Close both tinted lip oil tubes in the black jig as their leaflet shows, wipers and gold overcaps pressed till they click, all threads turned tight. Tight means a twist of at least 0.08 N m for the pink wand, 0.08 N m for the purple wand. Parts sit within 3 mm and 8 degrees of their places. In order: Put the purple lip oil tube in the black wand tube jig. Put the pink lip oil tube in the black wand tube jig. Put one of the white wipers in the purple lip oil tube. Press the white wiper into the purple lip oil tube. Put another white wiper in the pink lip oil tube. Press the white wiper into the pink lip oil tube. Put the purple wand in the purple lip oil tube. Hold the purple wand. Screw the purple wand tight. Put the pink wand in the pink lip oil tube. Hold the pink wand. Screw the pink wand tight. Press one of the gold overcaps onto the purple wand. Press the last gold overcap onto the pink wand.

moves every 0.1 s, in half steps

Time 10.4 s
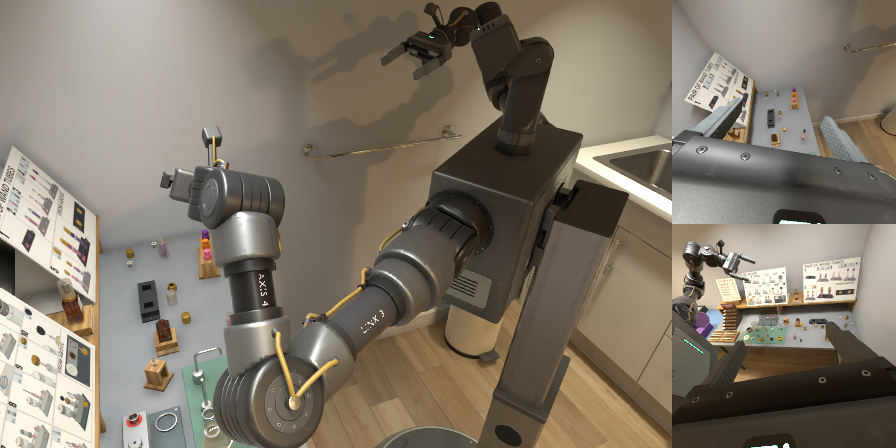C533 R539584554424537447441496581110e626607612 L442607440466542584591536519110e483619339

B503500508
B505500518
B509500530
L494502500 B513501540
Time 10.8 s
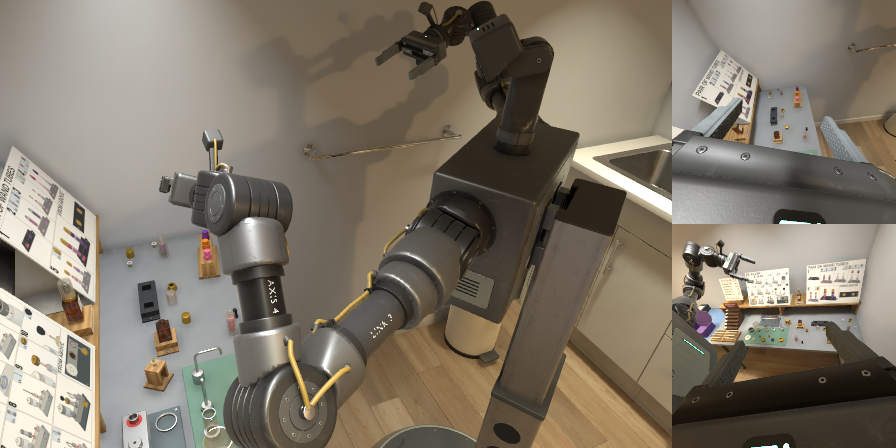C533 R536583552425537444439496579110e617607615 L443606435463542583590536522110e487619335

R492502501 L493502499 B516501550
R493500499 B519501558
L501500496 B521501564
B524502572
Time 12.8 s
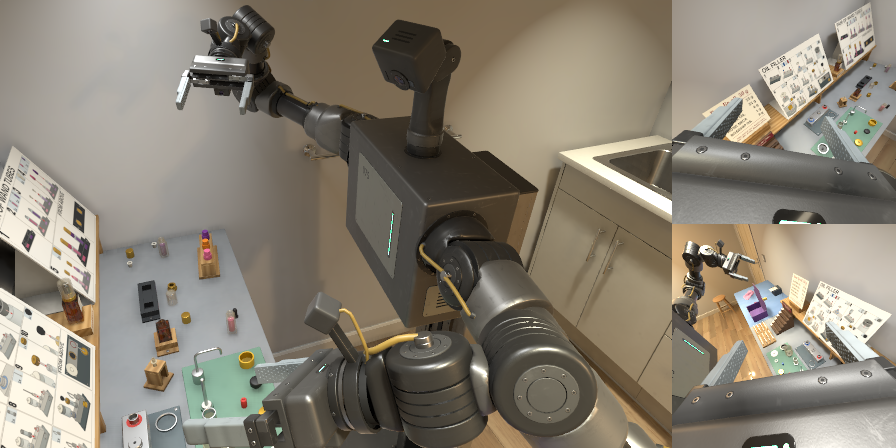C533 R441584476496537407400496502110e446607580 L474607330412542523540536584110e579619302

R503500505
hold
hold
hold
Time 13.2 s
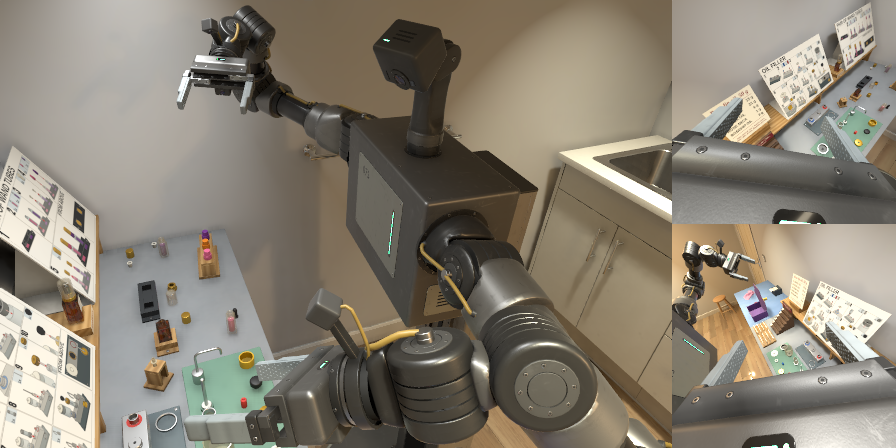C533 R441584477497537407400496502110e446607580 L475606331412542523539536585110e579619302

B500500500
R496504499
R486510501498502499500e505508507
R470522501497504495500e516512519
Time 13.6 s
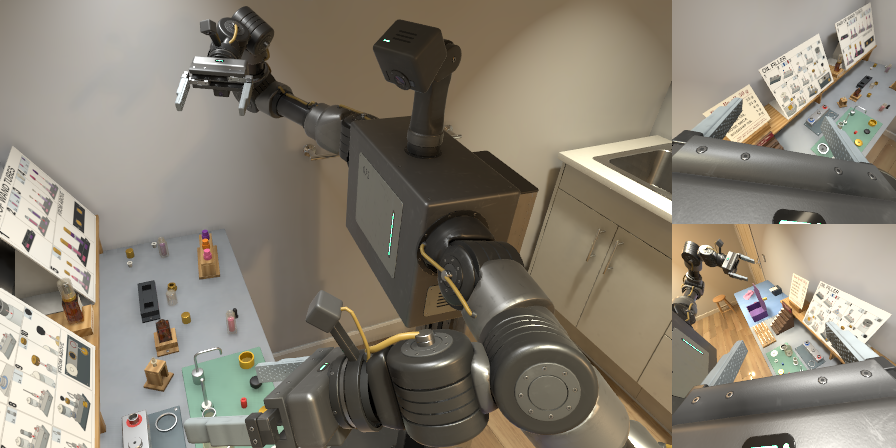C533 R441584476497537407400496502110e447608581 L475607330412542523539536585110e579619302

R453536499495508493500e523516525
R438554502494512492500e531524534
R423572507495516490500e536526538
R411590518493520489500e545528546
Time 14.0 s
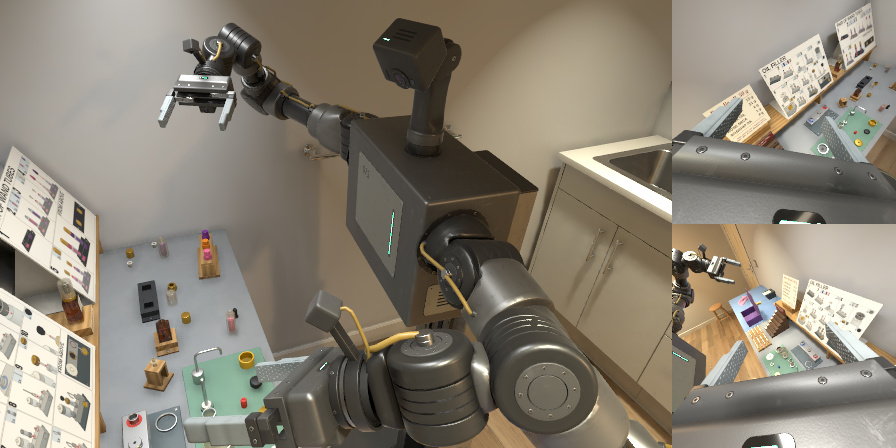C533 R431593476493534406400501508110e452612587 L474606330412542523539536585110e579619302

R400612533492526488500e554532551
R396630553493532486500e565524553
R398652576496538486500e572518554
R408668601499544489500e581516553
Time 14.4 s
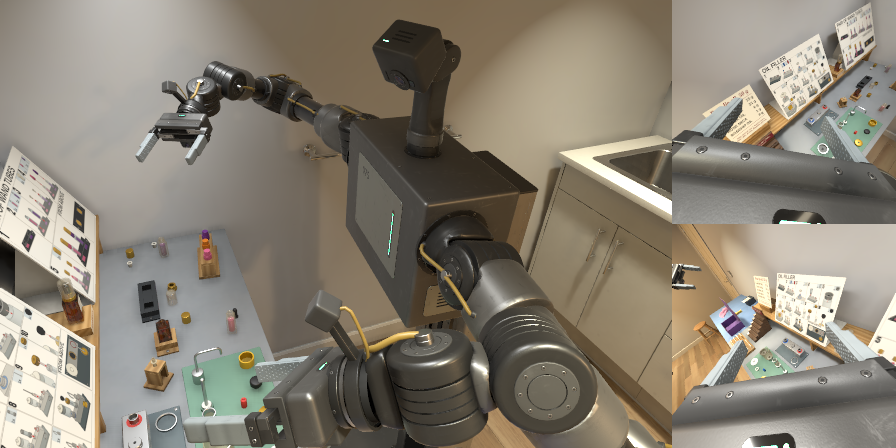C533 R408620486476532408405512529110e464617596 L474606330412542523539536585110e579619302

R423684626503548490500e588512551
R443688649511550491500e587502546
R466684669515552492500
R492672678519550493500
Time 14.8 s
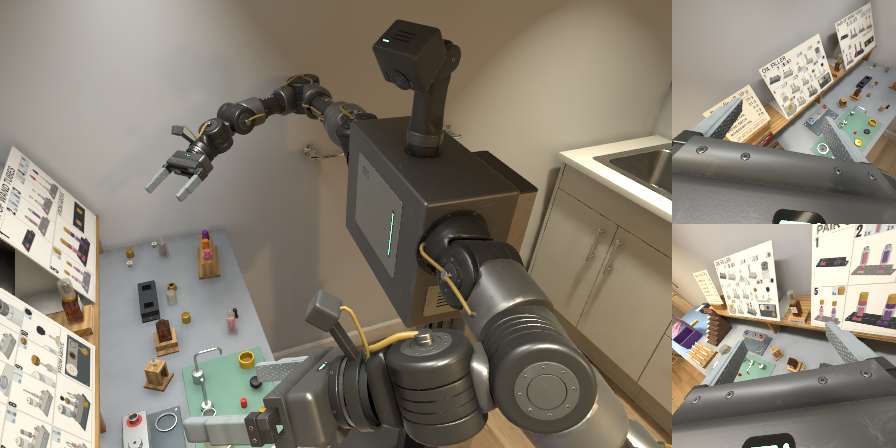C533 R396657514449539423421515559110e481618605 L474606330412542523540536585110e579619302

R517656680521548494500
R536634673524544494500
R548610659524538494500e564482518 Le499500502
R550584638522530495500e556488514
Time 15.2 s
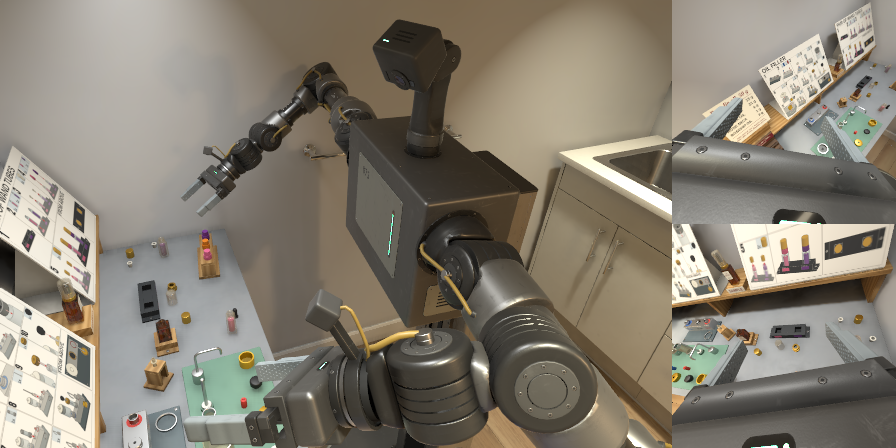C533 R402684549432552448443507582110e494612610 L474606330412542523540536585110e579619302

R544560606517522496500e540492508
R534540574513516498500
R519522540507510498500
R505506512
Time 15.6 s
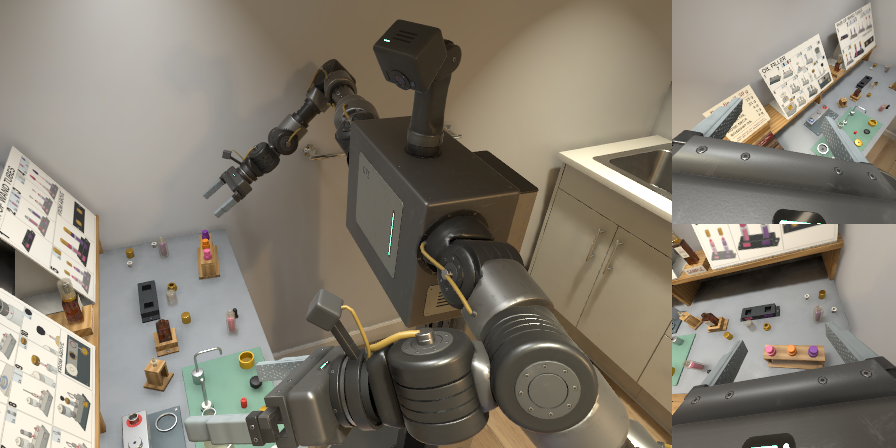C533 R409693565427556461453500588110e501610611 L475606330412542523539536585110e579619302

hold
hold
hold
R465500504501498498460
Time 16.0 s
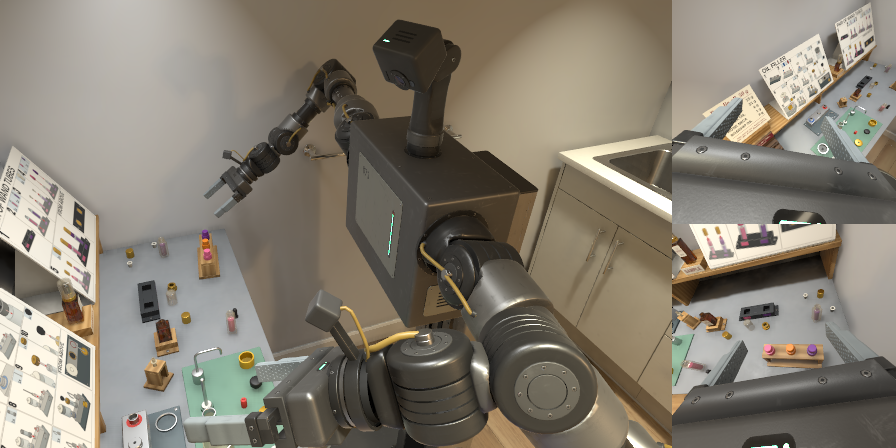C533 R409694565427557462454500589110e501610611 L474606330412542523539536585110e579619302

R430500508501498498460
R399500511501498498460
R389506513501498498460
R389522513501498498460
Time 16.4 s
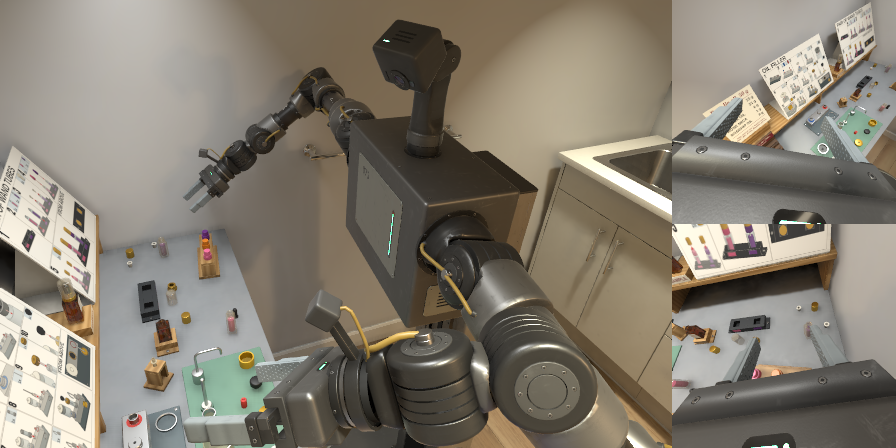C533 R389694567429558461452500588063e490616609 L474607330412542523539536585110e579619302

R403544512501498498500
R423574510501498498500
R438594508501498498500
R452598506
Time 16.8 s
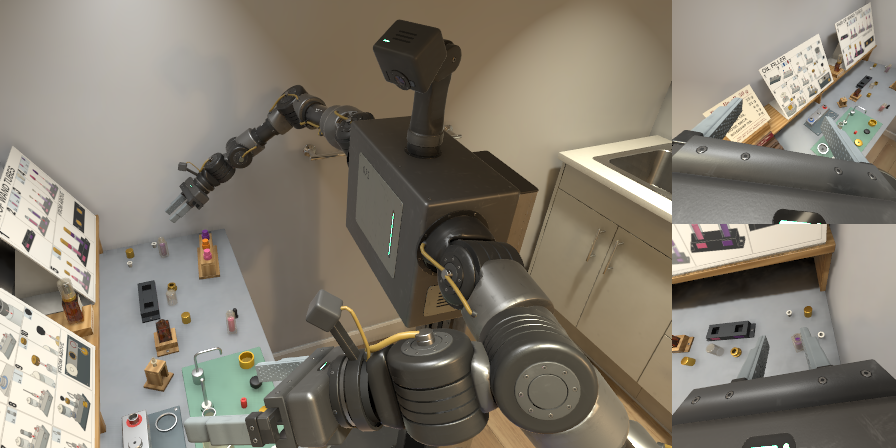C533 R375707569430559460450500587044e474627602 L475606330412542523539536585110e579619302

R458588506501500498500
R469572505
R477550502503500500500
R490526502
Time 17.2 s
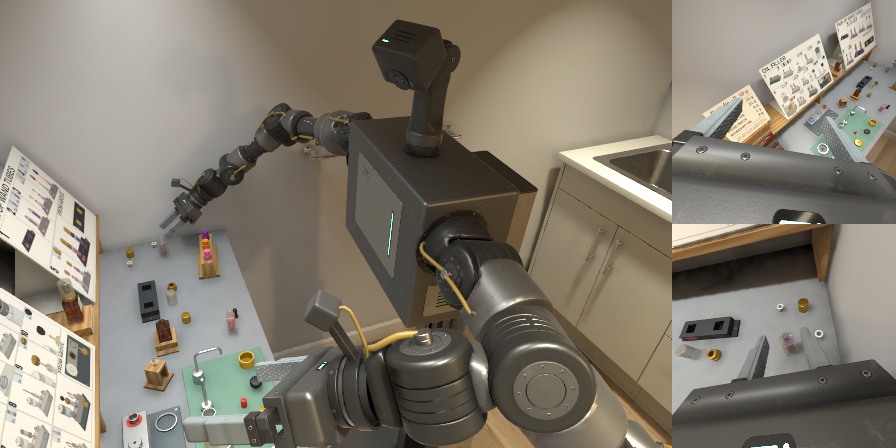C533 R367722570431560460450500586044e465638594 L474606330412542523539536585110e579619302

R496510502
R502502501500500500500
hold
hold
R498500499502512494500e494486500
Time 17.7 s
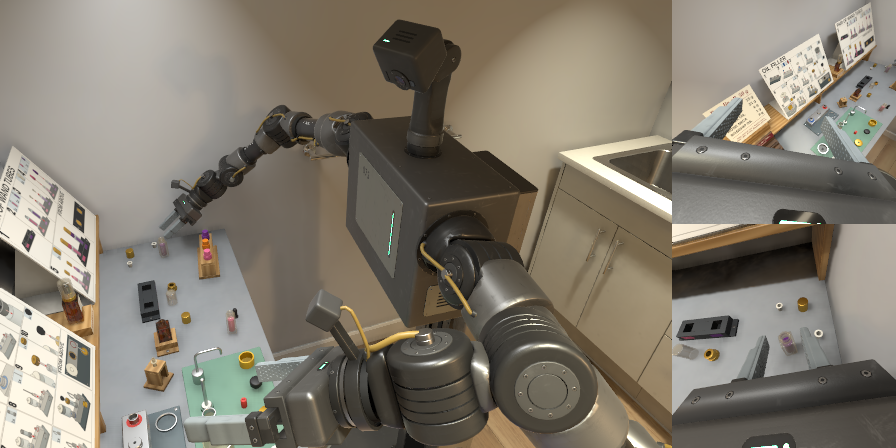C533 R367723570431560460450500586044e464640593 L474606330412542523539536585110e579619302

R497502497503526487500
R498500496503538484500
R501502496506544484500
R501500496506546487500
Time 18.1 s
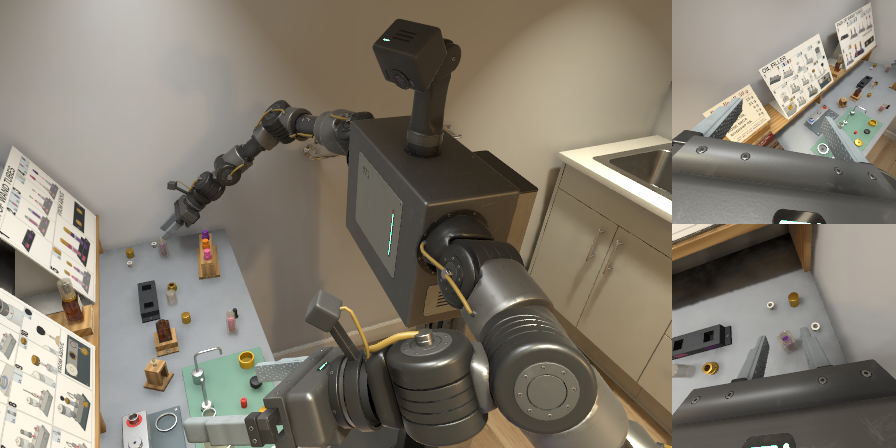C533 R367723570430567477471502596044e463636593 L474607330412542523539536585110e579619302

R500502497506548490500
R498500496507550492500
R498500496505550497500
R500500494506550500500
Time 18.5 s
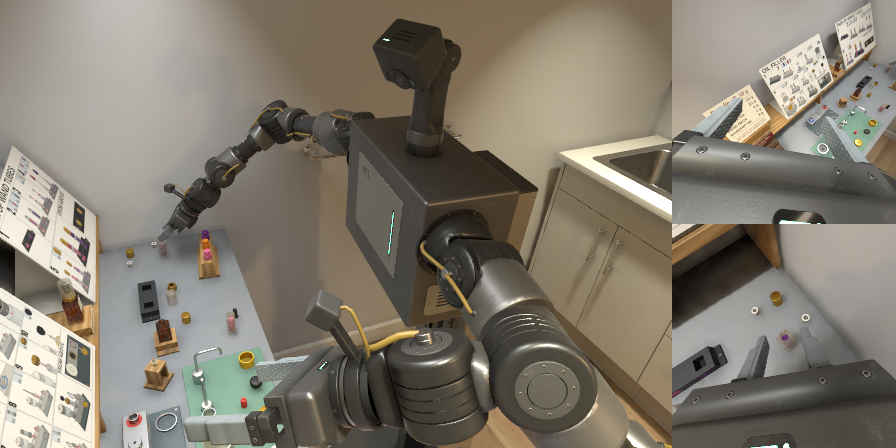C533 R367723569430571504504499600044e461636591 L474606330412542523539536585110e579619302

R501500496506548502500
R500498494506548508500
R498498496507548511500
R501498496507546514500e464526456
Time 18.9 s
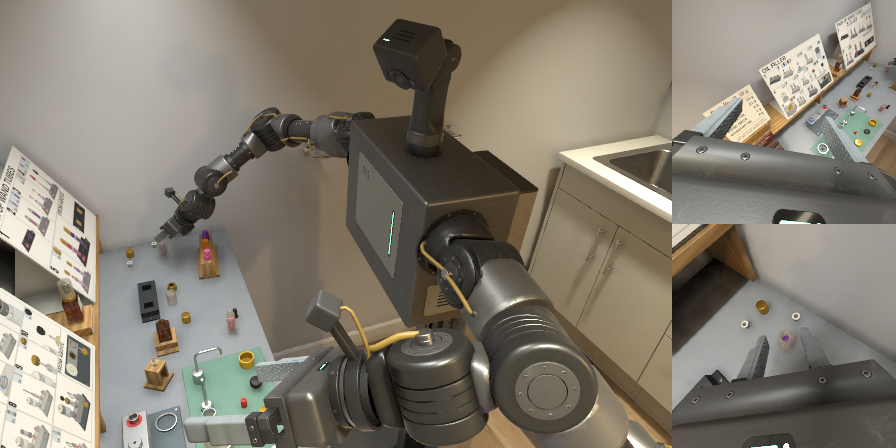C533 R367723568432569526533496594044e455640585 L474606330412542523539536585110e579619302

R501498496508546515500
R501496496508542518500
R500496494507536516500
R501498498505526515500
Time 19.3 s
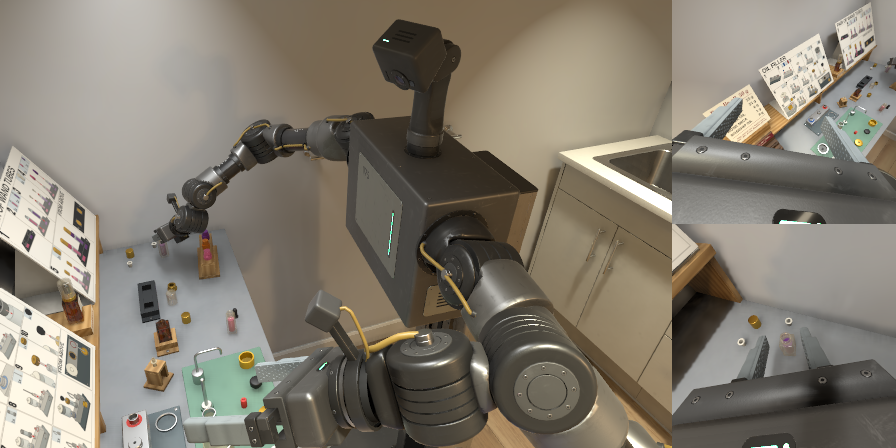C533 R367722567437558551562498578044e449646577 L474607330412542523539536585110e579619302

R500500497504518511500
R503500500503510505500
hold
R500500500
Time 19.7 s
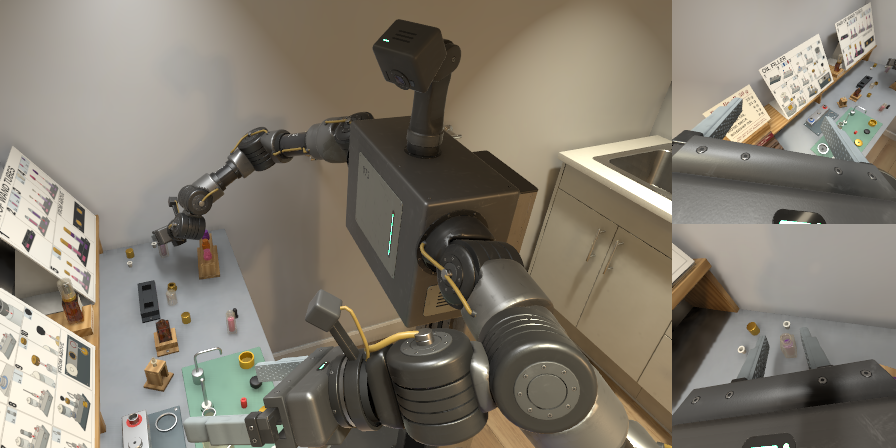C533 R367722567439554558568500573044e448649573 L474606330412542523539536585110e579619302

hold
hold
R491520511
R482542518
R479554521
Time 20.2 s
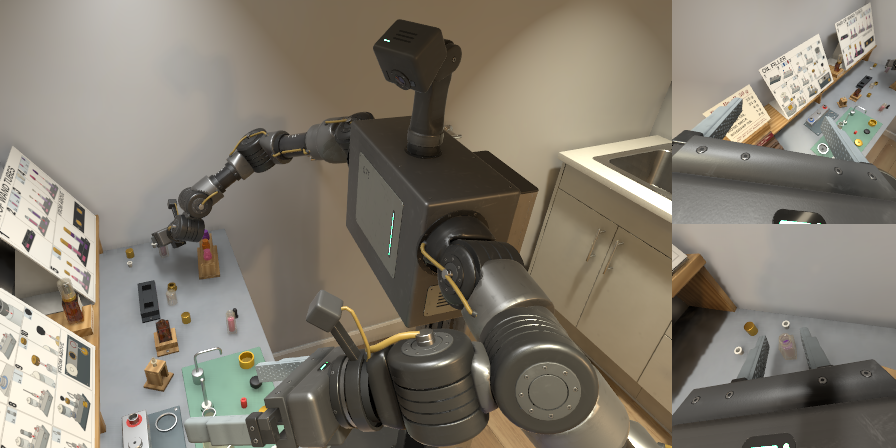C533 R365726569439554558569499573044e447650572 L475606330412542523539536585110e579619302

R482552518499500502500
R490542512
R495530506
R499516502
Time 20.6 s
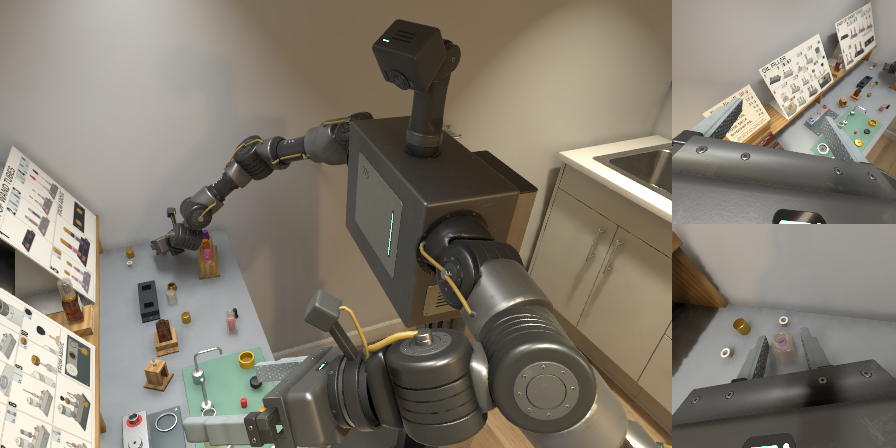C533 R363735571439554558569500573044e446654567 L474606330412542523539536585110e579619302

hold
R500500500
R500500500500500500460
R500500500500500500460
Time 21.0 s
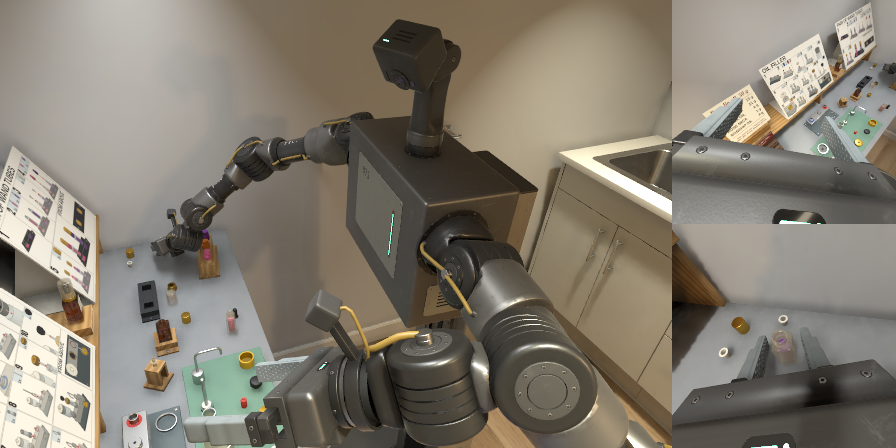C533 R362736572439554558569500573037e446654567 L474606330412542523539536585110e579619302

R500500500500500500460
R500500500500500500470
hold
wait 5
R501482493500496500500
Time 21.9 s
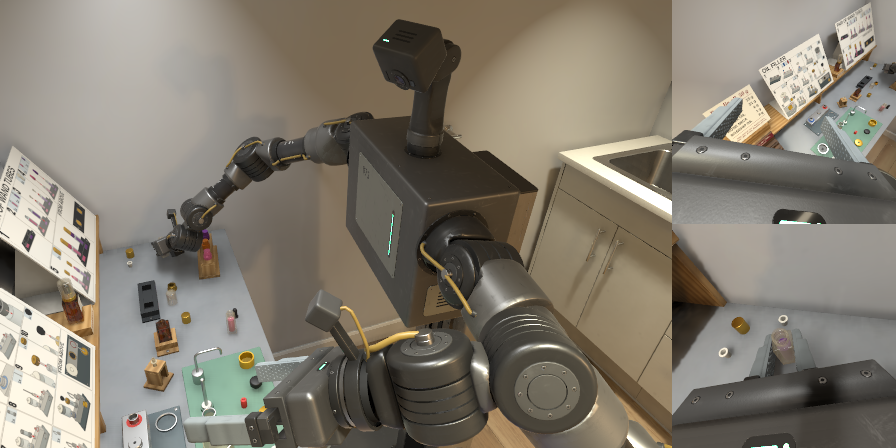C533 R362736571439554558569500573023e446654567 L474606330412542523539536585110e579619302

R500466482498490499500
R496462468497478500500
R497472455496468499500
R497478448496462499500
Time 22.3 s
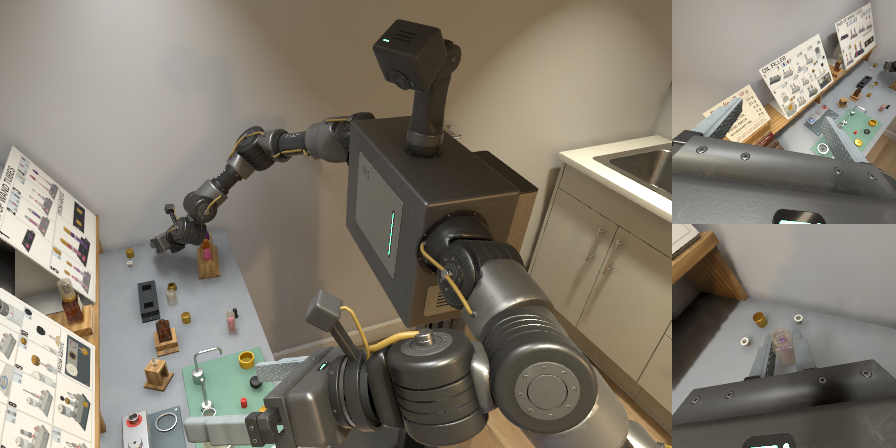C533 R362729564430555546555501583023e447648572 L474606330412542523539536585110e579619302

R497478445496460499500
R497480442496460499500
R498484441496458499500
R500488439496458499500
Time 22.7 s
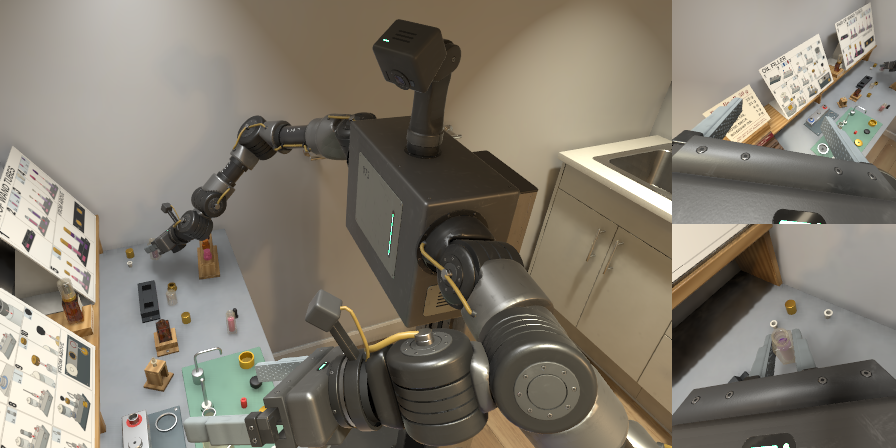C533 R362725552421557523530503595023e448642577 L474606330412542523539536585110e579619302

R501492440496460499500
R500496439496460499500e497486503
R501502438497460497500
R501504438497460497500
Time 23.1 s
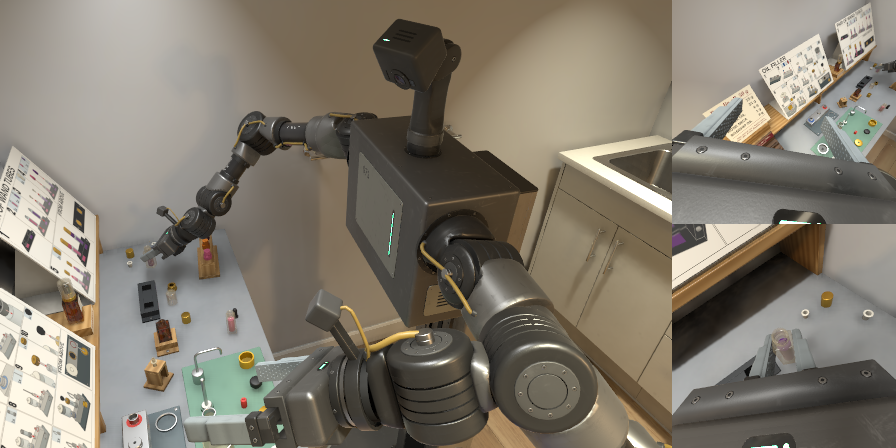C533 R362725540419558500503505600023e448639578 L474606330412542523539536585110e579619302

R502506439495460496500
R504506440495460496500
R504504440497460497500
R503504444498464496500
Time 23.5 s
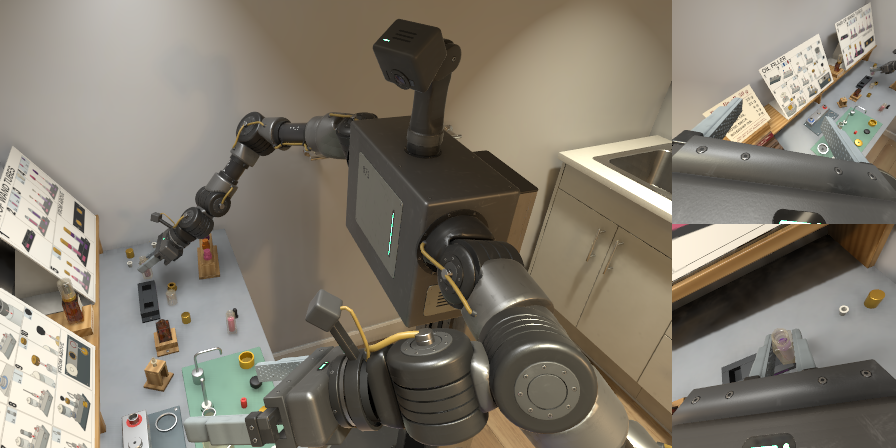C533 R362726528423560477476507597023e447639577 L474606330412542523539536585110e579619302

R503506453498468496500
R504510464500478497500
R504514477498486499500
R502510489
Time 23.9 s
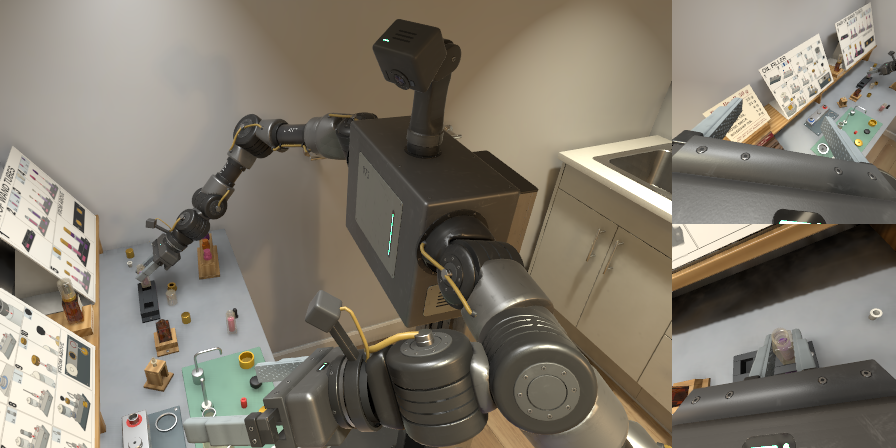C533 R363728521429561466463509592023e446640575 L474607330412542523539536585110e579619302

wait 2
R500500500
hold
R500502500
R502506501
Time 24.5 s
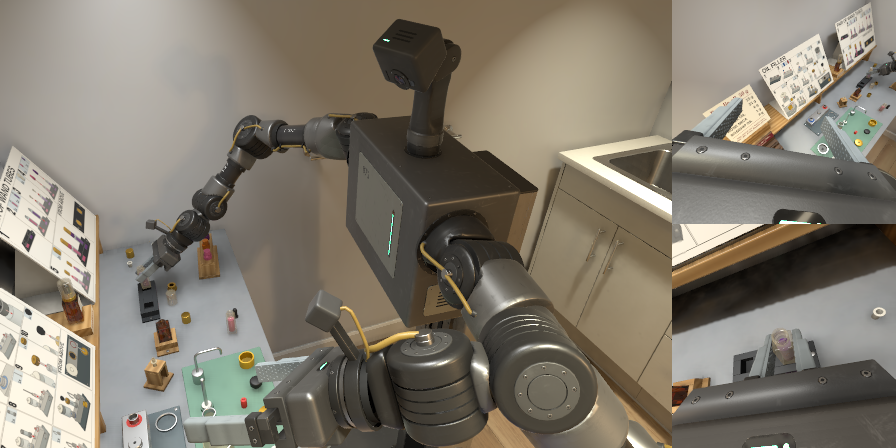C533 R363729521429561466463509592023e446641574 L474606330412542523539536585110e579619302

R499508502
R495506503
R495504503500500503500
R499506502503500505500
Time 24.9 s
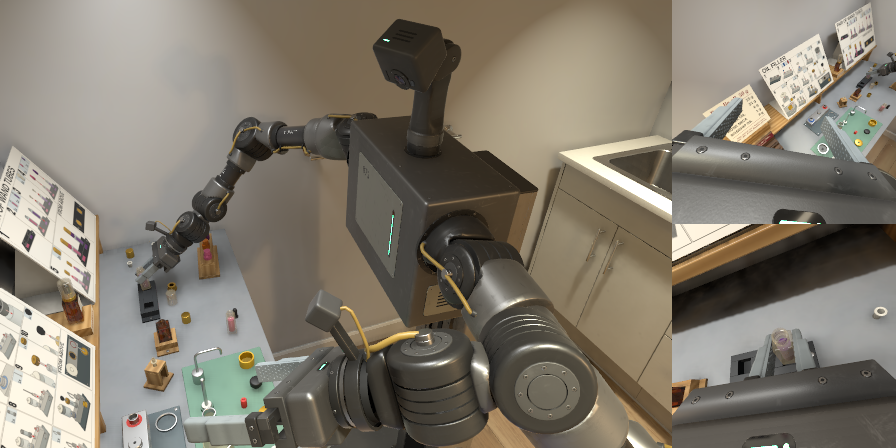C533 R362730521428560465463509592023e445642574 L474606330412542523539536585110e579619302

R500508503505500510500
R502510501505500510500
R502510501504500511500
R503512500505500510500
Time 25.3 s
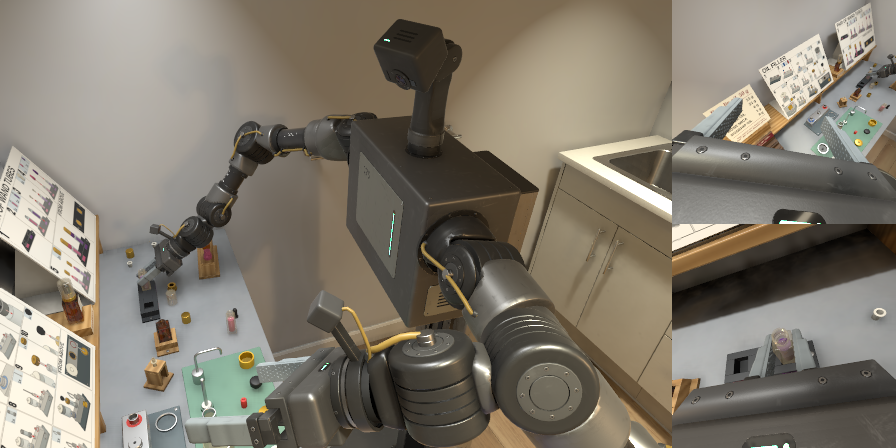C533 R363732521424556467462504593023e446644573 L475606330412542523539536585110e579619302

R503512500505500510500
R504510501503500508500
R504510501
R502506501
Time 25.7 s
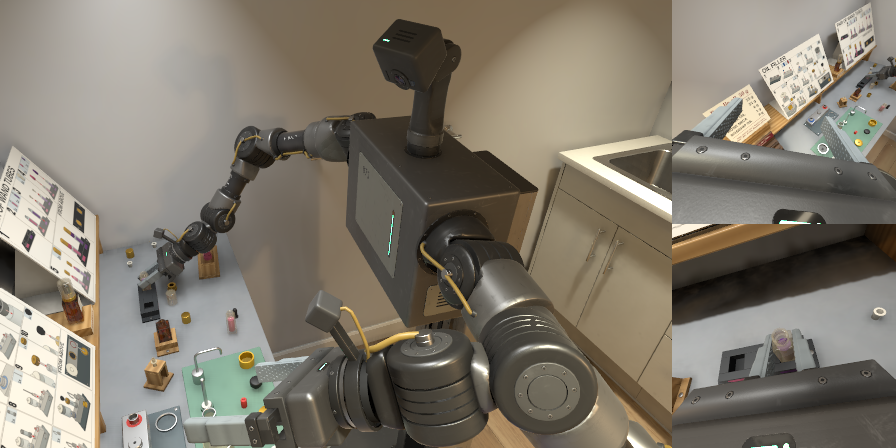C533 R363734521422554468462500593023e446647572 L474607330412542523539536585110e579619302

hold
R500502500
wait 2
R500500500500500500516
hold
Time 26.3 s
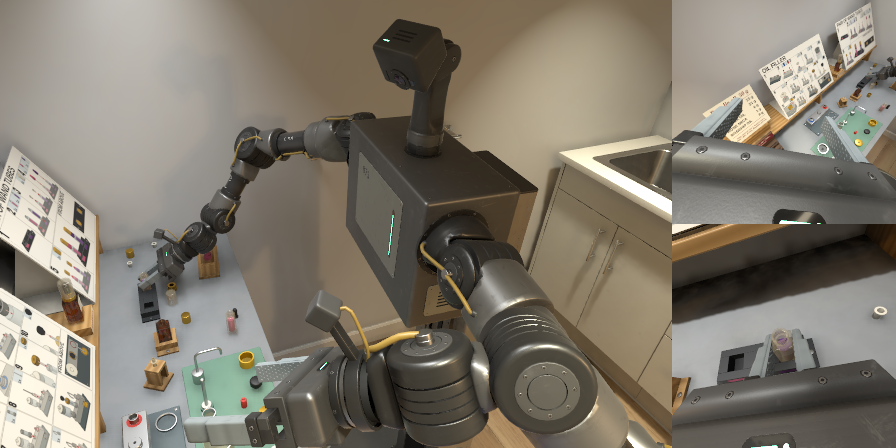C533 R363734521422554468462500593023e446648572 L474606330412542523539536585110e579619302

hold
hold
R500496500500500500504
R501470498501496498500e497470513
